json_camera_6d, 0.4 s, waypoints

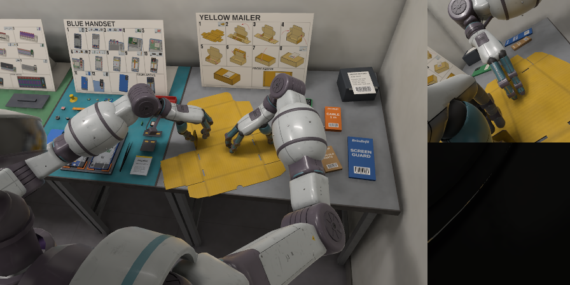R 133 6 1195, 7 60 80, -98 18 -4, 119, tips 22 -11 152, 30 130 154, 6 131 154. L -56 -25 1197, 20 56 80, -95 32 1, 23, tips 21 -37 153, 30 -80 155, 6 -80 154. Base. Camera 986, -10 -60 -79
{"right": {"position": [0.133, 0.006, 1.195], "rotation": [0.169, 0.783, -0.599, -0.983, 0.179, -0.042], "gripper": 0.119, "thumb": [0.022, -0.011, 0.152], "index": [0.030, 0.130, 0.154], "middle": [0.006, 0.131, 0.154]}, "left": {"position": [-0.056, -0.025, 1.197], "rotation": [0.251, 0.761, -0.599, -0.946, 0.323, 0.014], "gripper": 0.023, "thumb": [0.021, -0.037, 0.153], "index": [0.030, -0.080, 0.155], "middle": [0.006, -0.080, 0.154]}, "base": [0.000, 0.000, 0.000]}

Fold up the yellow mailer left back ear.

{"right": {"position": [0.133, 0.012, 1.203], "rotation": [0.168, 0.776, -0.608, -0.981, 0.194, -0.024], "gripper": 0.119, "thumb": [0.022, -0.008, 0.152], "index": [0.030, 0.130, 0.154], "middle": [0.005, 0.133, 0.155]}, "left": {"position": [-0.077, -0.015, 1.200], "rotation": [0.250, 0.756, -0.605, -0.963, 0.257, -0.076], "gripper": 0.024, "thumb": [0.021, -0.037, 0.153], "index": [0.030, -0.080, 0.155], "middle": [0.006, -0.080, 0.154]}, "base": [0.000, 0.000, 0.000]}
